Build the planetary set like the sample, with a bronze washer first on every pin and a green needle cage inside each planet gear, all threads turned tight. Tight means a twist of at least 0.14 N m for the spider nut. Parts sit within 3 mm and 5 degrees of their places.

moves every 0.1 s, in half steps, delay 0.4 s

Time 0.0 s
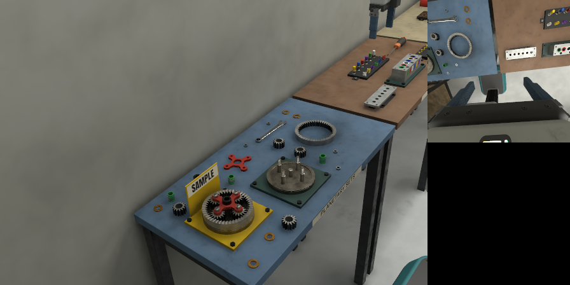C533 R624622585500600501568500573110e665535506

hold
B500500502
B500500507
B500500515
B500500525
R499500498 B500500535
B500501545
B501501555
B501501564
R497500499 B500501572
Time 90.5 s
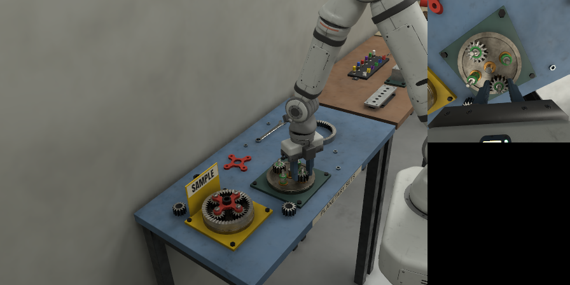C533 R543692494500600500592500539038e574548471

R500500500500500500507
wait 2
R500496500
R500474500
R500450500
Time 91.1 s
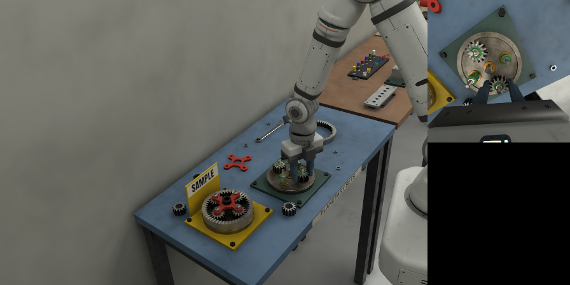C533 R543692494500600500592500539044e574549471

R499434494500504500500
R493434485500510500500
R482464465500538500500
R473500446500566500506
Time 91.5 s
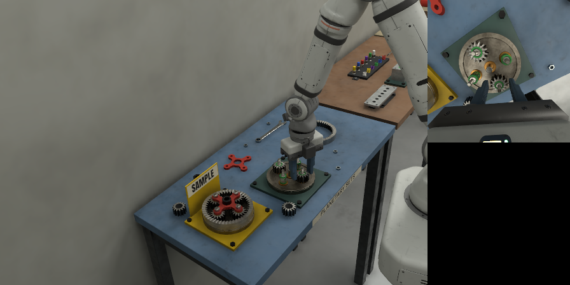C533 R543689494500600500592500539045e575547470

R465528435500582498500
R462536429500586500500
R463536427500586500500
R466536429500584500500
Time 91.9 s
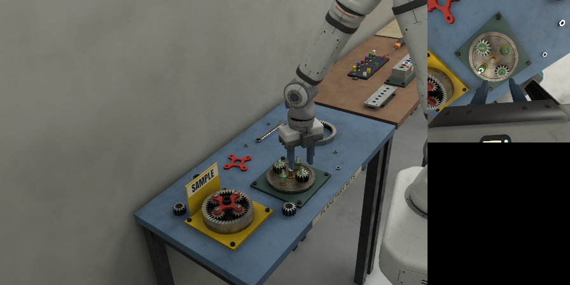C533 R541679489500600500598500521045e583542461

R470534444500568500500
R479530461500548502500
R490518479500526502500
hold
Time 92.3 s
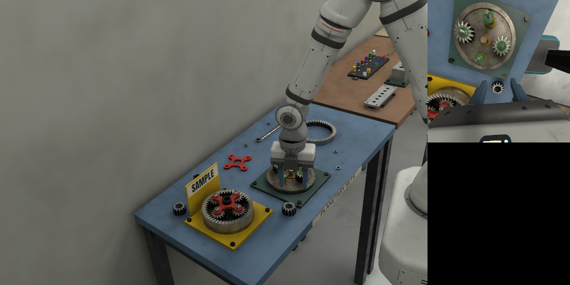C533 R533686475501600500593500462051e574544458

hold
hold
hold
R500518500
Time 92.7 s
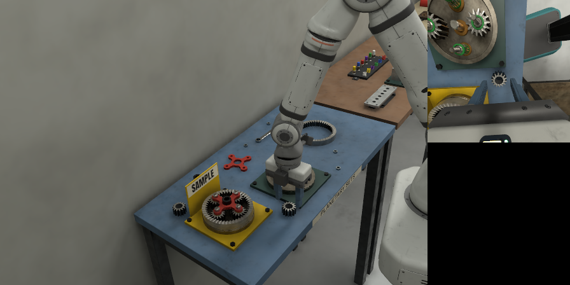C533 R529691467500600501577500437051e567548455

R500534500
R500538500
R500528500500500500483
R502516500
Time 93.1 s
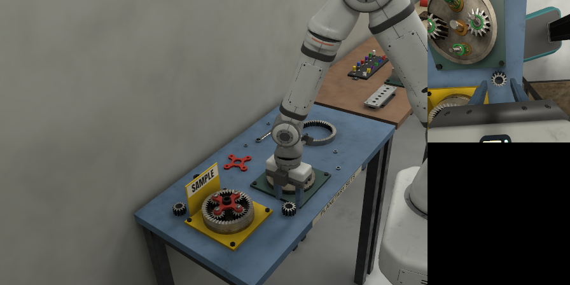C533 R529691468500600500577500437051e567548455

hold
hold
hold
hold
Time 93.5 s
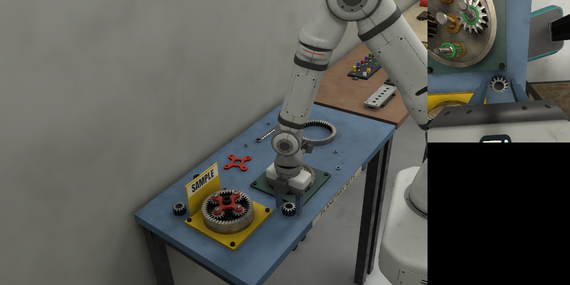C533 R530698468500600500577500437050e561552457

R500494500
R499476506500498500500
R500452514500496500500
R499434543500492500500
R497424569500486500500
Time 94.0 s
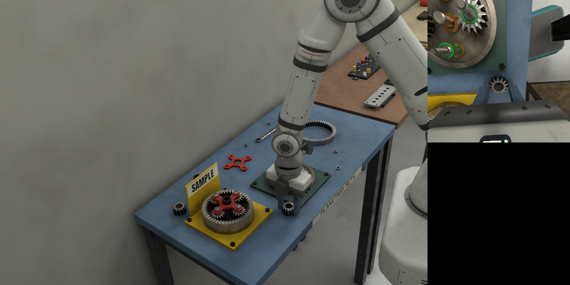C533 R530699468500600500577500437038e560552457

R496420588498482500500
R498424587500480500500
R498450573500484500500
R499484555502488498500
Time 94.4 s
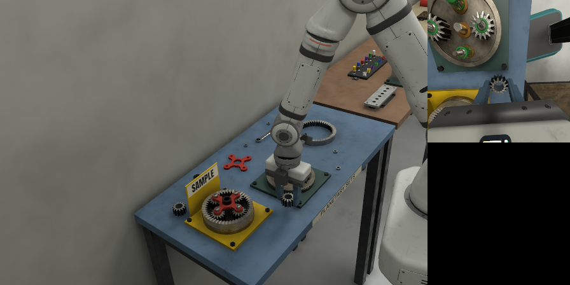C533 R529690471500600500579500439038e567548457

R499514531
R498526514500496500500
R500520502
R500508500
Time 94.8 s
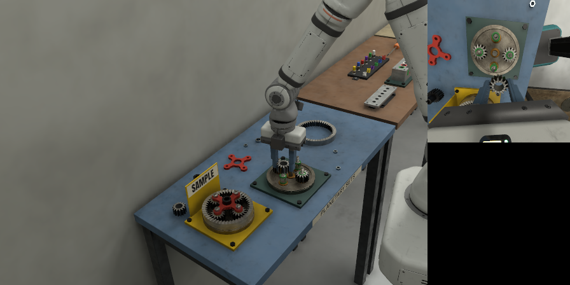C533 R529676489499600500586500450038e578543460

hold
hold
hold
R502502502
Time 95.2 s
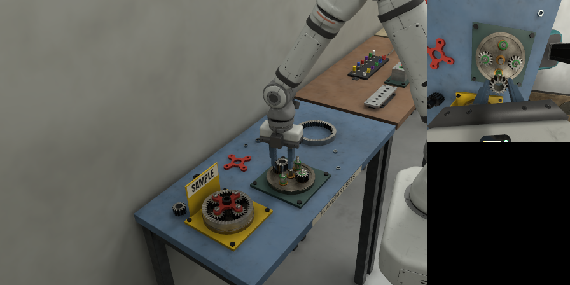C533 R529679493500600500588500453038e575545464

R503506504
R503518504500502500500
R502528502
R502530500
R500526500
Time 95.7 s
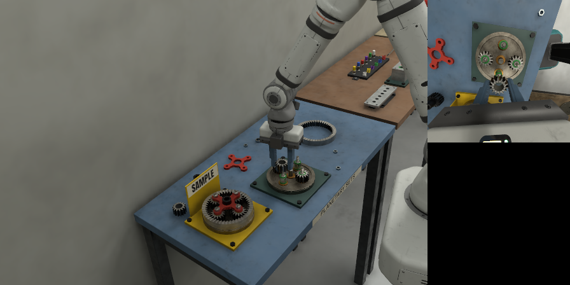C533 R529680493500600500588500453038e575546464

R500526500
R500528500
R500526500
R500522500
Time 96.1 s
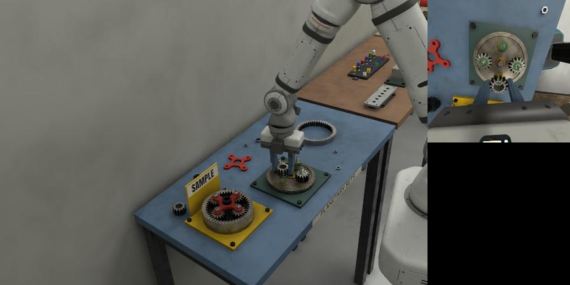C533 R529685493500600500588500452038e572548466

R500512500
hold
hold
R502500500500500500510
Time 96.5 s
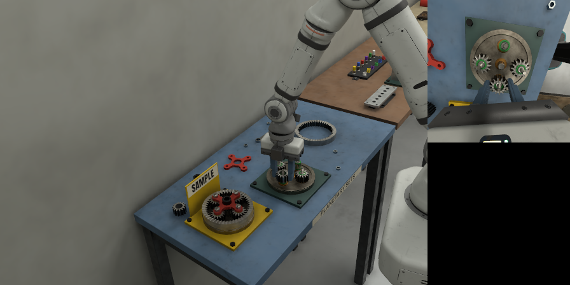C533 R529690493500600500588500452038e568551469

R500500500500500500507
hold
hold
R500496500
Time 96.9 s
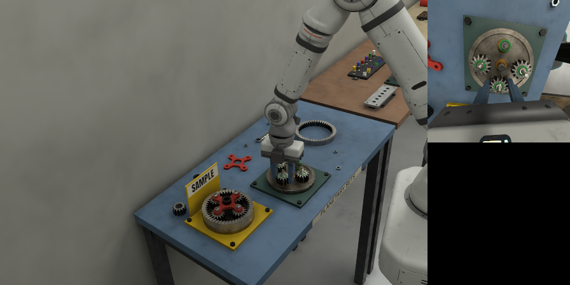C533 R529692493500600500588500452038e567552469

R500476500
R500452500
R494428499500498500500
R479420497500490500500
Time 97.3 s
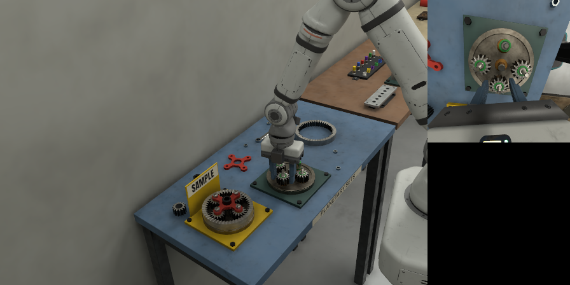C533 R529692493500600500588500452045e567552469

R446432491500468500500
R416454484500446500506
R391468482500434500500
R383472481500430500500
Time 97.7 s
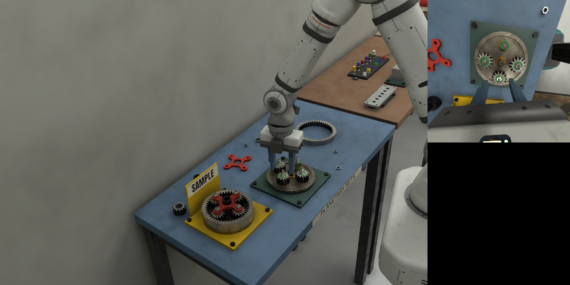C533 R528681493500600500588500453045e573547466

R381472479500428500500
R379472480498426500500
R379472480498426500500
R379472480498428502500
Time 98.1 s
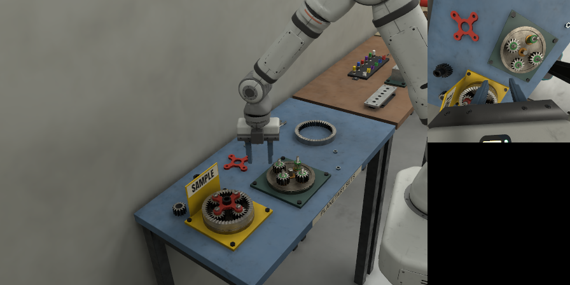C533 R510671490500600500599500490050e571547461

R379472480500428502500
R379472480500428502500
R379474480500428500500
R383478479498428500500
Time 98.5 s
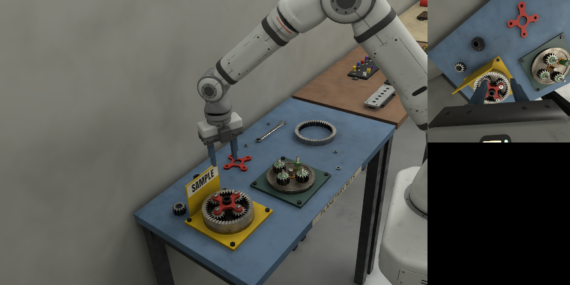C533 R485666486501600500591499541051e559554460

R398500483498434502500
R419528487500446502500
R448568492500470502500
R475600496
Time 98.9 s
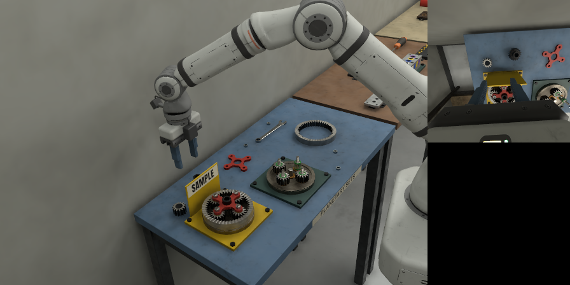C533 R460660482501600500559499581051e545565459

R492614501
R500608500500500502500
R502584500
R502556500
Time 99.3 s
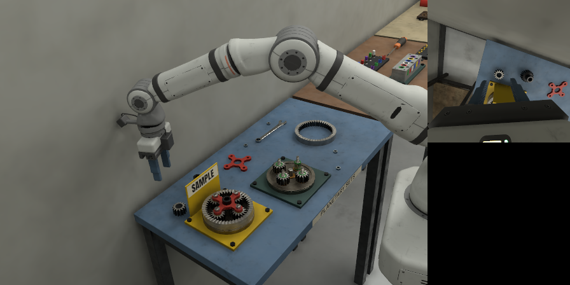C533 R446669479501600500530500595051e533581458

R500526502
hold
hold
hold
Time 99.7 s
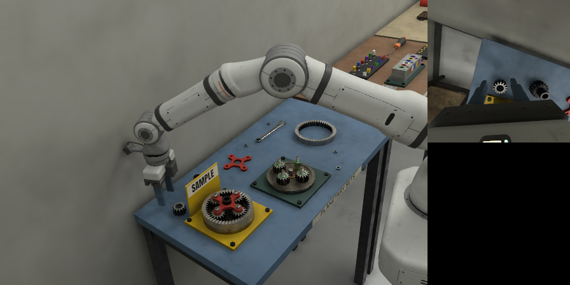C533 R445689479500600500530500595051e528591459

hold
R523502492500516500500
R542506487500528500500
R542516487500528500500
R527528491500520500500
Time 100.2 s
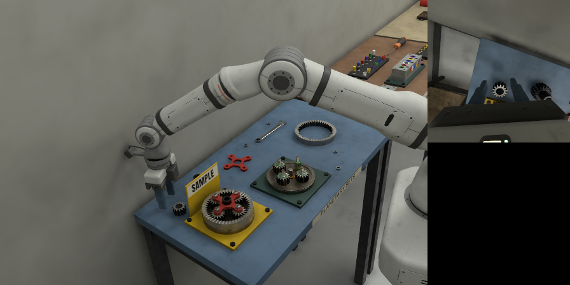C533 R445691479500600500530500595051e527592460

R513534496
R506528499500504500483
R502514500500500500500
hold
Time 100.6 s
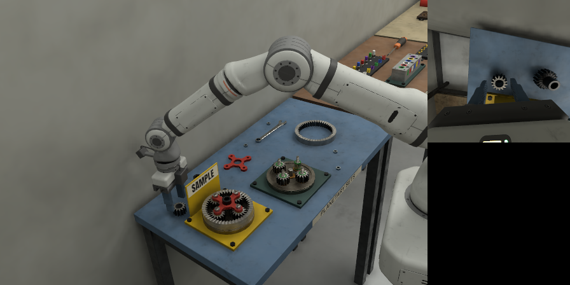C533 R452694477500600500545500589051e529587459

hold
hold
hold
R500494500
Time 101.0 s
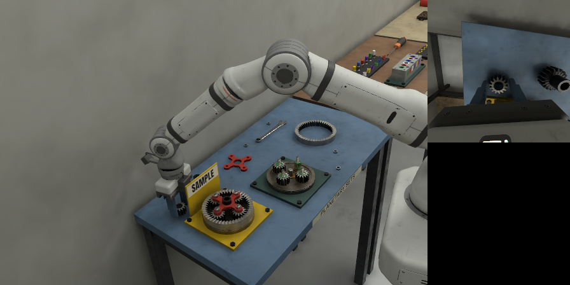C533 R453698477500600500548500588039e529588459

R500474500
R500446500
R500412500
R502386500
R507374503
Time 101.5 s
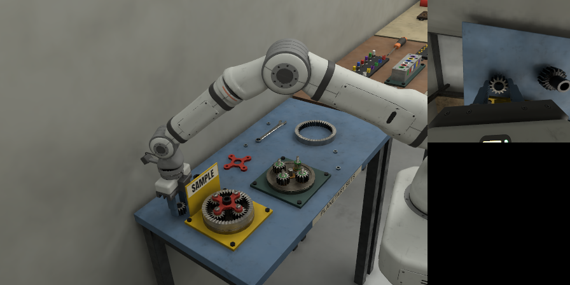C533 R453698477500600500548500588038e529588459

R519382507500498500500
R547414516500484498500
R578448528500470498500
R605480535500460500500
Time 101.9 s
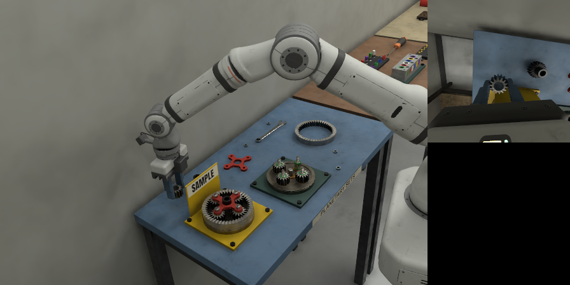C533 R453679477500600500548500588038e533580458

R618500541500456500500
R625512542500454500500
R623514542500456498500
R623512542500456498500
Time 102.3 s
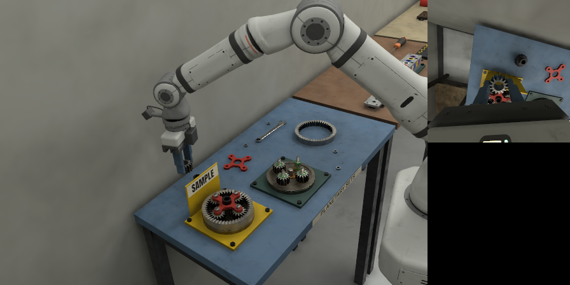C533 R465663481500600500535500594038e544566458

R625510542500456498500
R625512542500456500500
R623512542500454500500
R623512542500454498500
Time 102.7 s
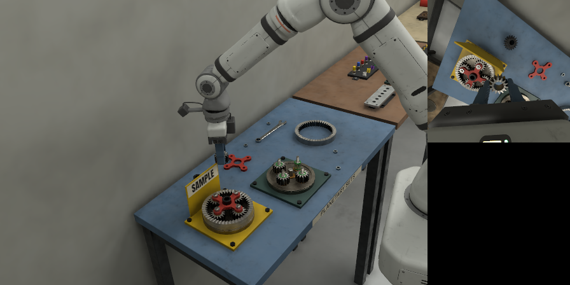C533 R490665490500600500503500600038e559554460

R621512543500456498500
R614514540500458500500
R601520536500460500500
R571528525502472498500
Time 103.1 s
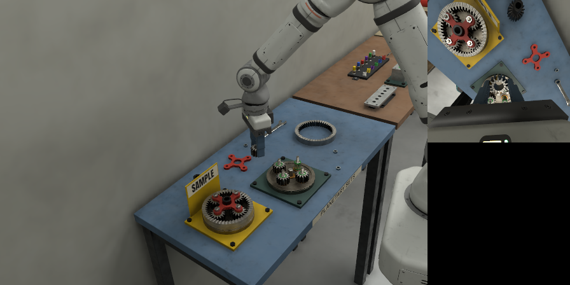C533 R516668499499600500471500596038e573546463

R541534515502484498500
R517538507
R509534505
R502520502
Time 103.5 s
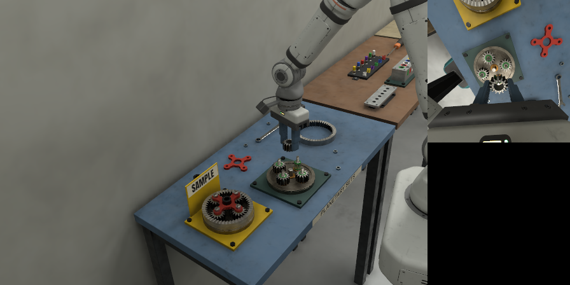C533 R538672506499600499445500583038e584543466

hold
hold
R500500500
hold
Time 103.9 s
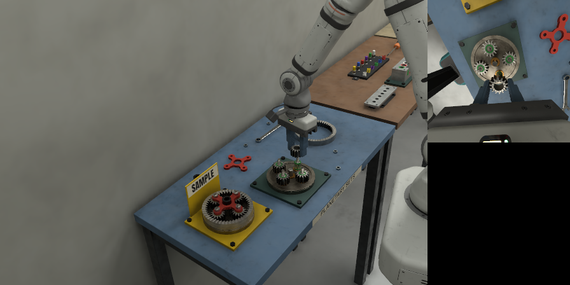C533 R542679508500600500441500581038e582545470

R502502502
R505504505
R505518503
R500530502
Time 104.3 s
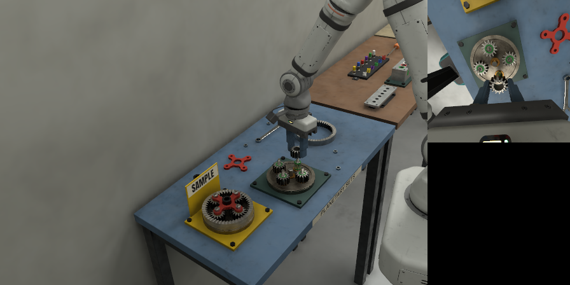C533 R542680508500600500441500581038e581545470

R500530500
R500524500
R502524500
R500528500
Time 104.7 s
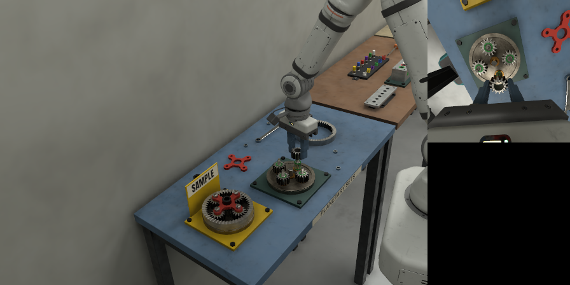C533 R543682508500600500441500581038e581546472

R500528500
R500522500
R502512500
R500504500
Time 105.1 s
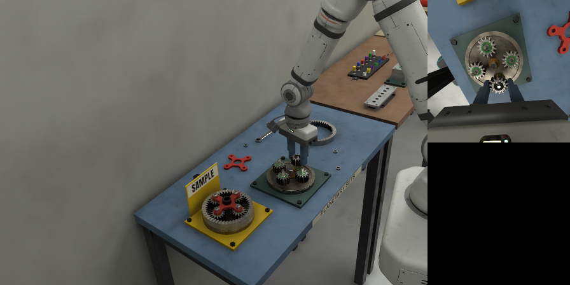C533 R543688508500600500441500581038e577549475

hold
hold
R500500500500500500510
R500500500500500500507
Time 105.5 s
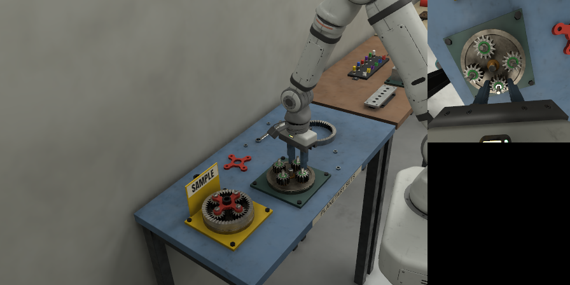C533 R543692509500600500441500581038e575551478

hold
hold
R502498500
R502480500
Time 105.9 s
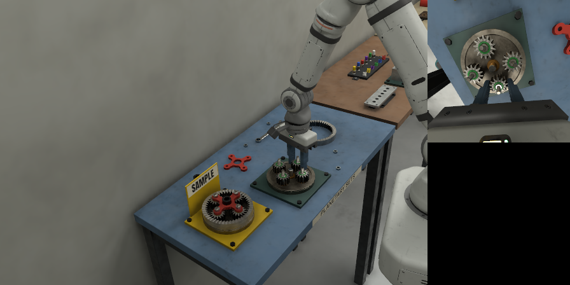C533 R543692508500600500441500581047e574551478

R500456500
R494434499
R484422499500502500500
R453434496500514500500
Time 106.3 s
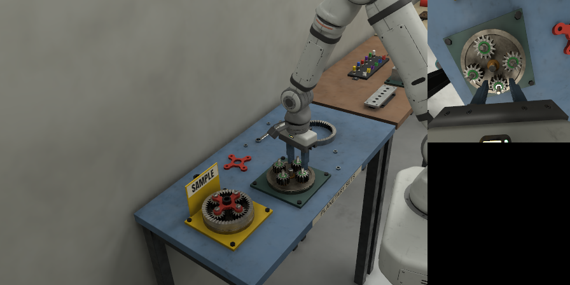C533 R543692508501600500441500581045e575551478

R418458493500526500492
R391478492500532500500
R379484492500534500500
R377484490500536500500
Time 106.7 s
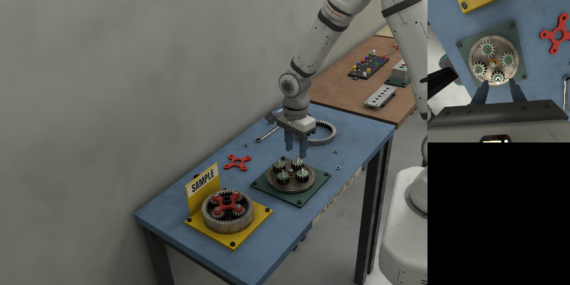C533 R539677508500600500444500583045e581545469

R377484490500536500500
R375484491500536502500
R375484491500536502500
R377484490500536502500
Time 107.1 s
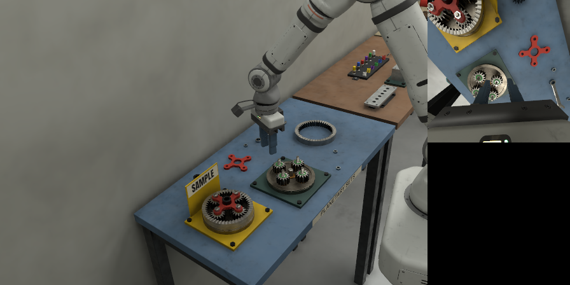C533 R518673507501600500463500593037e574548469

R377484490500536502500
R387498491500536500500
R399520493500534500500
R430554495500522502500
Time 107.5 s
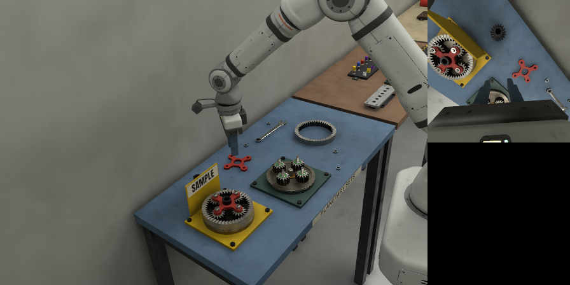C533 R492669505501600500488500599037e561556469

R461580498
R486580498
R496560501
R500532500
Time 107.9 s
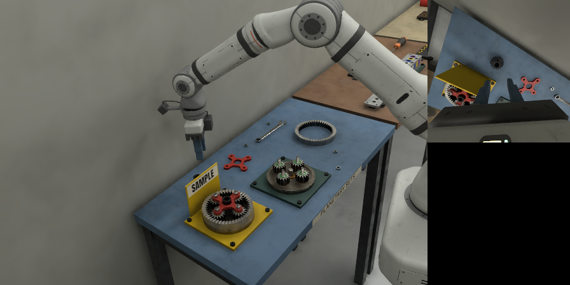C533 R470671503501600500513500599037e547568469

hold
hold
hold
R500514500500520500500
